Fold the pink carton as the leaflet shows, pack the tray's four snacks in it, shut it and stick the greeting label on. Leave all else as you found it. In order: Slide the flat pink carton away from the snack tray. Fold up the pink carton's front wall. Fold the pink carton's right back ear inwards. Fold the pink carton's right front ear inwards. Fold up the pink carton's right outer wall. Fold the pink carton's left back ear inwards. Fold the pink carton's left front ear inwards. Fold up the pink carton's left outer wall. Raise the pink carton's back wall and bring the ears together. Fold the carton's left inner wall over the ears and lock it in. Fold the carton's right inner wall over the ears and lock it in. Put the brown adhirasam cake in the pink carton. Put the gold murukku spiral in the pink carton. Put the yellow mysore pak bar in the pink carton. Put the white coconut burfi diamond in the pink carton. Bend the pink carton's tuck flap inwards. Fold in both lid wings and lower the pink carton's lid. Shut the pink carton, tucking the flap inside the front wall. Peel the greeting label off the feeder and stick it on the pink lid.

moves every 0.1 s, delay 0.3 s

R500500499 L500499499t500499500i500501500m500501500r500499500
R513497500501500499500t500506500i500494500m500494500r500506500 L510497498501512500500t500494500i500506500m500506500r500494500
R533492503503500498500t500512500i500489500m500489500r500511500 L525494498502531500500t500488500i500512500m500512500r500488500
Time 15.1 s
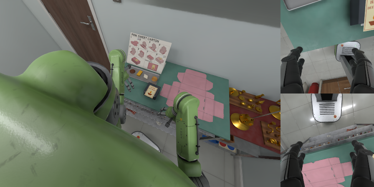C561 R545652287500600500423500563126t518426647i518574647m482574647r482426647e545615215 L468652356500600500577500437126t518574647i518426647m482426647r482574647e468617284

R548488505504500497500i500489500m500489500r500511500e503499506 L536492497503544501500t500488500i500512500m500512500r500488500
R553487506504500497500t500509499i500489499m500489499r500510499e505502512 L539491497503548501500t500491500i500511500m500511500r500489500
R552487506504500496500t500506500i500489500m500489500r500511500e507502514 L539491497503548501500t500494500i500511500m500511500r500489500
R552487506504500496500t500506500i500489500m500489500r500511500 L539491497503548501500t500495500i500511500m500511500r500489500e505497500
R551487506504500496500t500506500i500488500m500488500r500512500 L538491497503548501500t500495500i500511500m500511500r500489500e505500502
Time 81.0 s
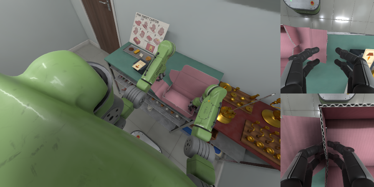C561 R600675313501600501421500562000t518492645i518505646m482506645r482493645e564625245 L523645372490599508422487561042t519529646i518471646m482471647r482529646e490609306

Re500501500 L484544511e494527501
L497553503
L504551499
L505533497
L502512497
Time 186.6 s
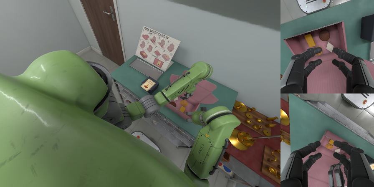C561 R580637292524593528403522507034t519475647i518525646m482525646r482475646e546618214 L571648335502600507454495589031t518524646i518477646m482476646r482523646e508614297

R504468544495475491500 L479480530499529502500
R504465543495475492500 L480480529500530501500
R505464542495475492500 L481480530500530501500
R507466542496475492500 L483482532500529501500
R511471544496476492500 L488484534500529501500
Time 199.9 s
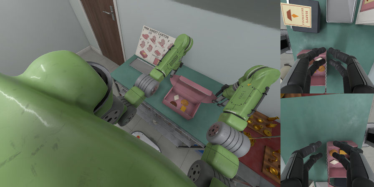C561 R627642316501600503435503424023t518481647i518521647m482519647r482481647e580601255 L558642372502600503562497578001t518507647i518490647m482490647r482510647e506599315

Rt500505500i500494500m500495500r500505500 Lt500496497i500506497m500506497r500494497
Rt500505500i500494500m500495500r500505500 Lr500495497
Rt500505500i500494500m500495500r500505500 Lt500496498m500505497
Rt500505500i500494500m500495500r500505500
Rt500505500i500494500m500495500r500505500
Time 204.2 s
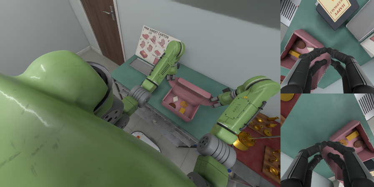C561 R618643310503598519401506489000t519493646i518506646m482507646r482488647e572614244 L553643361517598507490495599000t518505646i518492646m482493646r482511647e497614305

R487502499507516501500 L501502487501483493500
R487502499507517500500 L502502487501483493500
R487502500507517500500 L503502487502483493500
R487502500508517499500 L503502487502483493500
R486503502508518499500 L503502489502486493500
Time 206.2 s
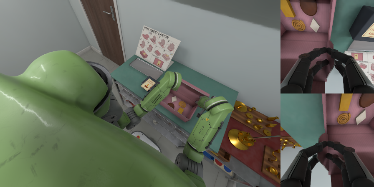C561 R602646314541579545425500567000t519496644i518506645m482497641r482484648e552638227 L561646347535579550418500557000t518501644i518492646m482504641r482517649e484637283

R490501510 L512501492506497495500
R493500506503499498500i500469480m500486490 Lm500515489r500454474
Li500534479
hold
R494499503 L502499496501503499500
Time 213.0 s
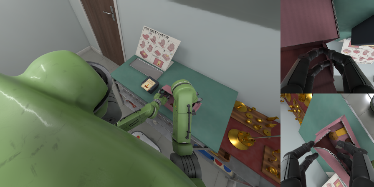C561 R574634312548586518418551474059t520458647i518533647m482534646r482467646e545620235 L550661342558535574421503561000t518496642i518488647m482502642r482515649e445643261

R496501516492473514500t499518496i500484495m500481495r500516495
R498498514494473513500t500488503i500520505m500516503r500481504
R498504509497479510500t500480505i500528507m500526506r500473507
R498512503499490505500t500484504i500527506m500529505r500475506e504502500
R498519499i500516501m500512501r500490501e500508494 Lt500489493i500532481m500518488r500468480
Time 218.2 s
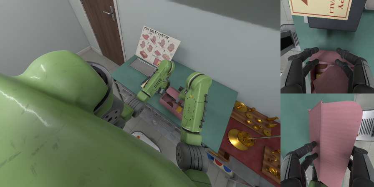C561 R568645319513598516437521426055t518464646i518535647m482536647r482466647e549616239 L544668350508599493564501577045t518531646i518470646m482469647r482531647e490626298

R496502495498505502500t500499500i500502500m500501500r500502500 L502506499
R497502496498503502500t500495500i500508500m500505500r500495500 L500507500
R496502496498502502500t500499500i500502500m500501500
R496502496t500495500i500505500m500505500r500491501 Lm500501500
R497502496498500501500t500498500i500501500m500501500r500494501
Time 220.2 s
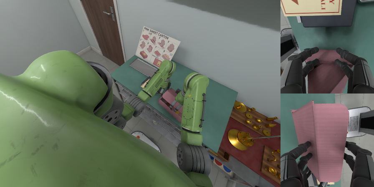C561 R562649312502600502429503430076t519451646i518543647m482542647r482449647e549612239 L545670350508599492571501570045t518531646i518470646m482470646r482532647e491627299

R495505496494499506500t500503500i500500499m500502500r500503500 Lm500501501
R495506496494499506500t500502500i500501500m500503500r500502500
R497505498t500501500m500501500r500502500
R499503500498500503500t500502500r500501500 Lm500501502
R501502501t500504500i500499500r500506500
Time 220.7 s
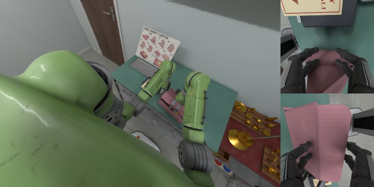C561 R560651311494600494429491430079t519451646i518545646m482544647r482448647e551609242 L546670350507599491571501570045t518531646i518470646m482470646r482531646e492626299

R502502502t500505500i500500499
R503502503t500506501m500499500 Lm500500502
R503502503i500499500m500499500r500507501
R503502503t500504500m500499500
R503503503t499504500i500498501m500499500r500506500 Lm500499502
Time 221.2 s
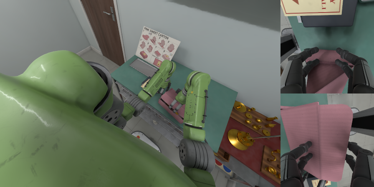C561 R561651312492599493429489431080t519453646i518549646m482547647r482450646e552609244 L546670350507599491571501570045t518531646i518470646m482470646r482531646e492626300

R503503503t499509500i500498501m500499500r500511500
R504503503t500503500i500491501m500492501r500507500
R504503503500499500500t500511499i500476499m500477499r500519499 Lm500498502
R503504502501499498500t500520497i500461496m500462496r500531495
R501505501503500496500t500524495i500458493m500459493r500537492e497503493 Le498504497
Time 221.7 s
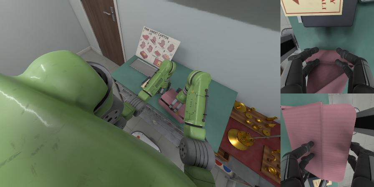C560 R562651313492599493429489431079t519459647i518554646m482552646r482455646e552609245 L546670350507599491571501570045t518531646i518470646m482471647r482531646e492626300

R500506500505500494500t500523494i500462491m500462491r500536490 Lm500495502r500499500
R499505499507500493500t500517495i500476493m500475493r500524493
R499503498508500492500t500489504i500515505m500515505r500486505
R498503497509500491500t500479506i500529508m500530508r500474507 Lm500498499
R498503498507500492500t500476506i500534507m500534507r500469507 Lm500499499
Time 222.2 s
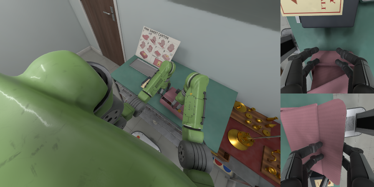C561 R562653313500600501429501430009t519486641i518511639m482511640r482486640e550612239 L545671349507599491571501570045t518531646i518470646m482469648r482531646e491627298

R500502498504500495500t500489502i500514502m500516502r500478503
Ri500501499m500501499r500492500 Lm500501499
Ri500494499m500494499r500504499
Rm500495499r500508499
Rt500500499i500499500m500499499r500500499
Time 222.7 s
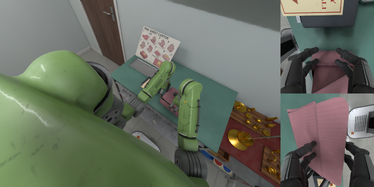C561 R562654313511599511430515431059t519464647i518539647m482540648r482456648e547618234 L545671350507599492571500570045t518531646i518470646m482468647r482531646e491627299

R499501498503500497500i500498500m500498500r500502500 Lr500500501
R500502498507500493500t500502500m500498500r500502500 L500499499501500500500
R500503497509500491500t500506499i500493499m500492499r500510499
R500504498509500491500t500507499i500491498m500491498r500511498
R500505499510500490500t500507499i500491498m500491498r500509498
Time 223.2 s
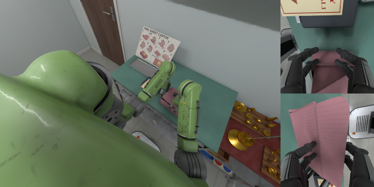C561 R562655313517597517431524432054t519465646i518535647m482535647r482462647e547620231 L545671349507599493571500570045t518531646i518470646m482469647r482530647e491627298

R501505499511500489500t500499501i500501501m500501501r500500501 Lr500500499
R501505500512500487500t500501500i500498500m500498500r500503500 L499500499
R501506500513500487500t500501500i500498500m500498500r500504500
R500506500514500487500t500504499i500495499m500495499r500506499
R501505500513500487500t500502500
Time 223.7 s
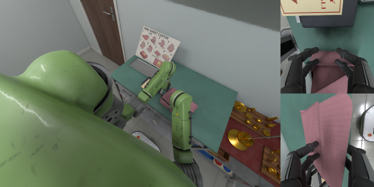C561 R563657313533589532437546438043t519469646i518528646m482528646r482469646e544628221 L545671349507599493571500570045t518531646i518470646m482469647r482530647e491628298

R500504500509500491500t500503500i500497500m500497500r500505499
R500502499504500496500i500499501m500499501r500503500
Rt500501500i500500501m500500501r500502500
Ri500501501m500501501
Ri500502500m500502500r500500501
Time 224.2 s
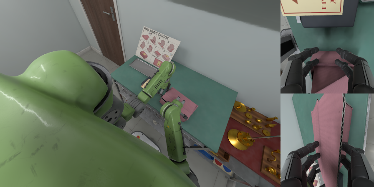C561 R564658314547574547447567448035t519472646i518523645m482523645r482473646e545633212 L545671350507599493571500570045t518531646i518470646m482469647r482530646e491628298

R498497498t500499500
R496493496i500502500m500502500
R495490494i500501500m500501500
R494490494
R496493496
R498497498t500498501i500504501m500504501r500498500
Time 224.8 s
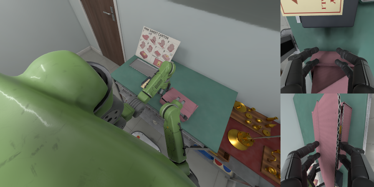C561 R563656313547575547447567448038t519472646i518526646m482526646r482472647e545632211 L545671350507599493571500570045t518531646i518470646m482469647r482530646e491628298

hold
hold
Ri500502500m500502500r500499499
hold
L497496501
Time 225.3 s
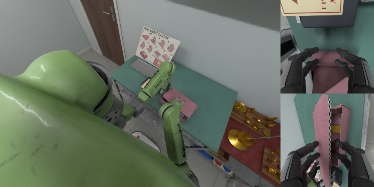C561 R562654312547575547447567448043t519470647i518529647m482529647r482470647e545631211 L545671350507599493571500570045t518531646i518470646m482469647r482530646e491628298

L493489505
L499486513500496500500t500499500i500501500m500502500r500499500
L513488523499488501500t500495499i500507499m500508499r500493499
L523491530498480501500t500498500i500502500m500502500r500498500
L526492531497475501500t500496499i500505499m500505499r500495499
L525492530497472501500t500500501i500499501m500498501r500502501
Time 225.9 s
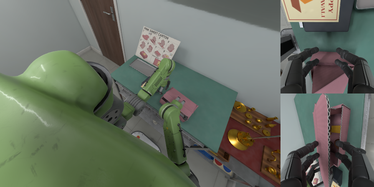C561 R562654312548574547447567448044t519469647i518530647m482530647r482469646e545632211 L546667355507599493566501575043t518530646i518471646m482471647r482529646e494625303

L524492528498471501500
L524492527498471501500r500502501
L526493525498471501500i500499500m500499500
L529496520497471501500
L532502510497471501500
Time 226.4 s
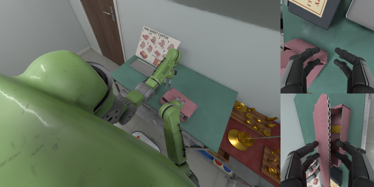C561 R562654312548575547447567448044t519469647i518530647m482530647r482469646e545631210 L560663372508599490519508598039t518528647i518472647m482472647r482528647e506616318

R497497496 L532507497497471501500
R491492490 L530511484497471501500
R485488484 L525513475497471502500
R481485482 L522514470497472502500
R480485482 L520515470497473502500
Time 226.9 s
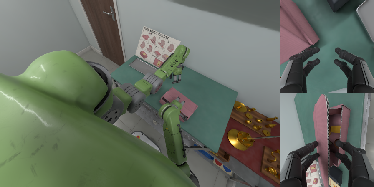C561 R560653310547575547447567448044t519469647i518530647m482530647r482469646e545631209 L574666374510599488472514595040t518528647i518472647m482472647r482528647e516608324

R481485482 L520517469496474501500
R482486482 L514516474497480501500
R483486484 L502514480
R487490488 L494509489
R493495494
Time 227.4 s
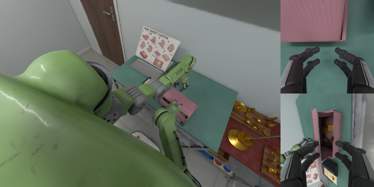C561 R551646301547574547447567448044t519469647i518530647m482530647r482469646e547628205 L585674359511599487433517572040t518528647i518472647m482472647r482528647e519613317

hold
hold
hold
hold
R505493502506500494500t500504500i500497500m500497500r500502501
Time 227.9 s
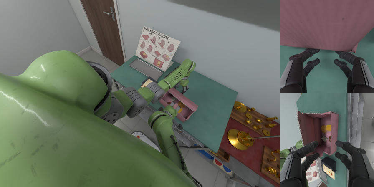C561 R548643299547575547447567448044t519469647i518530647m482530647r482469646e547627205 L584676357512599487432517571040t518528647i518472647m482472647r482528647e518616315

R510487505512500488500t500506500i500495500m500495500r500504501
R512484507514500486500i500495500m500495500
R512484508514501486500i500496500m500496500r500505500
R512484508514501485500t500504499i500495499m500495499r500506499 L499500499
R513485508514500485500t500501500i500499500m500499500r500503500
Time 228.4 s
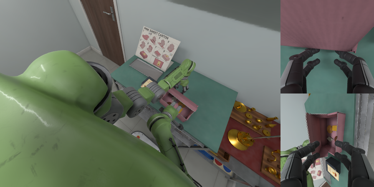C561 R552639301556561555456579457036t519475647i518526647m482526647r482472647e549629202 L584676357512599487432517571040t518528647i518472647m482472647r482528647e518616315

R512493509509500491500
R511502510504500496500
R511506510
R511507510
R511506510
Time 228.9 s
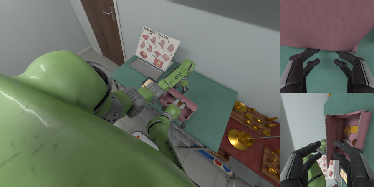C561 R559634306566539564472592473031t519476647i518524647m482524647r482476647e550632200 L584676357512599487432517571040t518528647i518472647m482472647r482528647e517616315

R510506510
R506504506
R502501501
hold
hold
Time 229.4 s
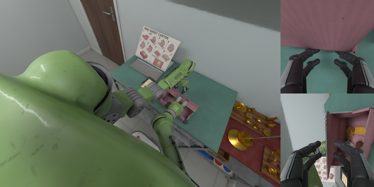C561 R564637311566539564472592473031t519476647i518524647m482524647r482476647e548633201 L584676357512599487432517571040t518528647i518472647m482472647r482528647e517616315

Rt500503500i500497500m500497500r500504500
Rt500506500i500495500m500495500r500506500
hold
Rt500506500i500495500m500495500r500506500
Rt500506500i500495500m500495500r500506500
Rt500506500i500495500m500495500r500506500
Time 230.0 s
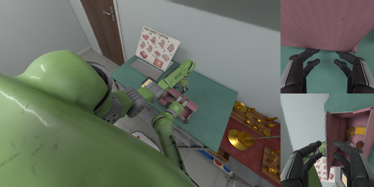C561 R564637311566539564472592473025t519480647i518521647m482521647r482480647e548633201 L584676357512599487432517571040t518528647i518472647m482472647r482528647e517616315

Rt500506500i500495500m500495500r500506500
Rt500506500i500495500m500495500r500506500
Rt500506500i500495500m500495500r500506500
Rt500506500i500495500m500495500r500506500
Ri500495500m500495500r500506500
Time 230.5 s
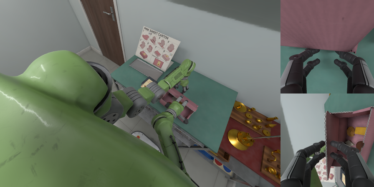C561 R564637311566539564472592473009t519489647i518514647m482514647r482488647e548633201 L584676357512599487432517571040t518528647i518472647m482472647r482528647e517616315

Rt500501500i500495500m500495500
Rt500505497i500493497m500494497r500507496
Rt500512494i500484492m500484492r500516491
Rt500519490i500476486m500476486r500525485
Rt500519490i500475486m500475486r500525485
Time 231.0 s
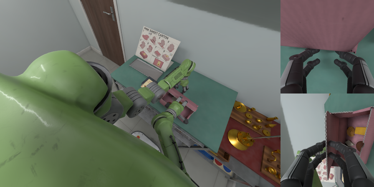C561 R564637311566539564472592473000t519493647i518510648m482509647r482493648e548633201 L584676357512599487432517571040t518528647i518472647m482472647r482528647e517616315

R499500499501500499500
R497505497504500496500
R495510495508500492500
R494514495511500489500
R495515496512500488500
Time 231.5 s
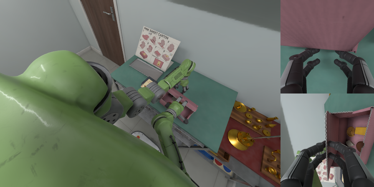C561 R564638311567536565474593475000t519495646i518508646m482508646r482495646e548633200 L584676357512599487432517571040t518528647i518472647m482472647r482528647e517616315

R497515497511500489500
R498515498510500490500
R499516499509500490500
R501516501509500491500
R502515502508500492500
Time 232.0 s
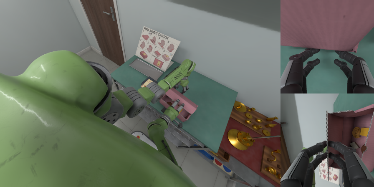C561 R563644310572510569493600493000t519495646i518508646m482508646r482495646e551637197 L584676357512599487432517571040t518528647i518472647m482472647r482528647e518616315

R503514502507500493500
R504513503505500495500i500475485m500475486r500522487
R504512504503500496500 Lt501500499
R503508503
R502504502500500500500
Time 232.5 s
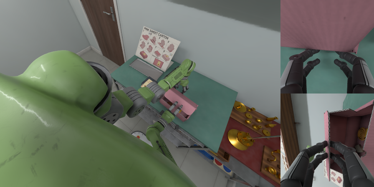C561 R563650310572490569507600507000t519496646i518509647m482509646r482496645e550640199 L584676357512599488432517571039t518528647i518472646m482472647r482528647e518616315

R501503501500500501500
hold
hold
R502504502498499501500t500512494i500480489m500480489r500516492 Li500498501
R504506503498499502500t500504498i500493497m500493497r500506498
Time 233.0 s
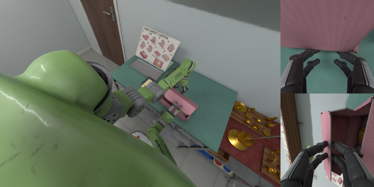C561 R564652311571487569509599509000t519496646i518509647m482509647r482496645e550641200 L584676357512599488432517571039t519528646i518473646m482472647r482528647e518616315

R504508503497499504500t500499500i500501500m500501500r500499500
R503508502496500505500 Lt499499501
R503507502495500505500t500499500m500499499r500499500
R503507502494500505500 L499500498i500498500
R502507502493500507500t500497500i500501499m500501499r500498500
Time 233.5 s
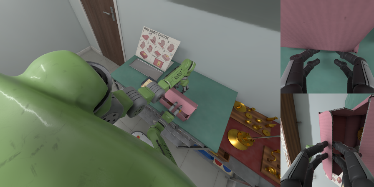C561 R565654312570490571507600507001t519495646i518512648m482512648r482494645e550641199 L584676357512598488432517571040t519528646i518473647m482472647r482528647e518616315

R502506501491501509500t500496500m500500498
R502506501488501511500t500489500i500506498m500505498r500492501 Li500497500
R502505501487501513500t500493500i500501498m500500498r500497501 Lt501499499
R502504500486500514500t499489500i500505498m500505498r500492501
R501501500486500514500t500495500m500503499 Lt501500499
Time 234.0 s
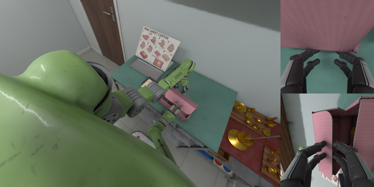C561 R565657312570506571496600496011t519489646i518516648m482517648r482488646e550639198 L584676357512599488432517571039t518528647i518473647m482472647r482528647e518616315

R499501499485500514500t500493500i500509500m500509500r500489500
R499500499485500514500t500490500i500512500m500512500r500484499
R499499499485500515500r500483499
R499498499485501515500t500493500i500505500m500506500r500485499
R498499498486500514500t500496500r500490500
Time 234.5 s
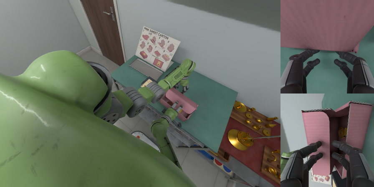C561 R565659312565538566473592473030t519477646i518524646m482523646r482476646e549636198 L584676357512599488432517571039t519528646i518472647m482472647r482528647e518616315

R498500498488500512500r500494501e495490513 Le500501500
R499501499492500508500t500502500i500497500m500497500r500502501
Rt500508499i500491498m500490498r500512500 Lt500501501
Rt500513497i500484496m500484496r500520498
Rt500512497i500484496m500483496r500520497
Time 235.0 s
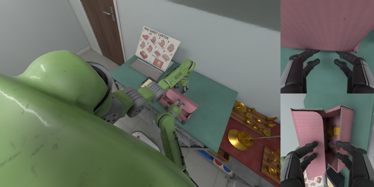C561 R564659311554565554454576455047t519468646i518531646m482531646r482461645e546632203 L584676357512599487432517571040t519528646i518472647m482472647r482528647e518616315

Rt500494501i500508502m500508502r500499502 Lt499500500
Rt500488503r500491503
Rt500485504
Rt500489502i500506501r500493502
Rr500495501 Lt501500500
